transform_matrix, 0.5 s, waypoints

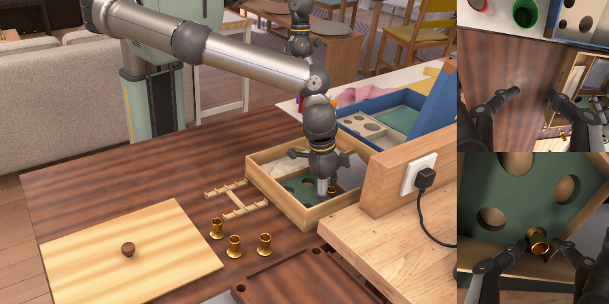R 716 4 848, 12 22 -97, -41 90 15, 37, tips 0 -19 145, 23 102 129, 0 36 148, -23 103 129. L 396 229 979, 17 -11 -98, 98 -9 18, 40, tips 0 30 145, 23 -102 129, 0 -28 147, -23 -103 129. Base. Camera 1165 -716 1505, -63 54 -55, 65 76 0
right matrix: -0.904 -0.409 0.122 0.716 -0.378 0.900 0.219 0.004 -0.199 0.152 -0.968 0.848; gripper: 0.037; thumb: 0.000 -0.019 0.145; index: 0.023 0.102 0.129; middle: 0.000 0.036 0.148; ring: -0.023 0.103 0.129
left matrix: 0.105 0.980 0.169 0.396 0.990 -0.087 -0.111 0.229 -0.094 0.179 -0.979 0.979; gripper: 0.040; thumb: 0.000 0.030 0.145; index: 0.023 -0.102 0.129; middle: 0.000 -0.028 0.147; ring: -0.023 -0.103 0.129
base: 0.000 0.000 0.000

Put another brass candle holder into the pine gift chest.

right matrix: -0.904 -0.409 0.122 0.716 -0.378 0.900 0.219 0.004 -0.199 0.152 -0.968 0.858; gripper: 0.045; thumb: 0.000 -0.032 0.145; index: 0.023 0.103 0.129; middle: 0.000 0.031 0.147
left matrix: 0.105 0.980 0.169 0.396 0.990 -0.088 -0.110 0.229 -0.093 0.179 -0.980 0.979; index: 0.023 -0.102 0.130; middle: 0.000 -0.028 0.146; ring: -0.023 -0.104 0.129
base: 0.000 0.000 0.001
